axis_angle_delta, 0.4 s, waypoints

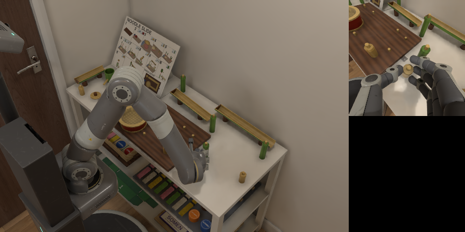R 475 -195 89, 58 46 -67, 66 -75 6, 23, tips 0 -21 174, 30 15 176, 0 25 179, -30 16 176. Base. Camera -287 -853 1371, 49 50 -71, 71 -70 0

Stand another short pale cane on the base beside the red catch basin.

position: 0.0 0.0 0.5; rotation: 0.49 0.41 0.77 0.2; gripper: 0.8; thumb: 0.0 0.3 0.0; index: 0.0 0.1 0.1; middle: 0.0 -1.0 -0.2; ring: 0.0 0.2 0.0
base: 0.0 0.0 0.0
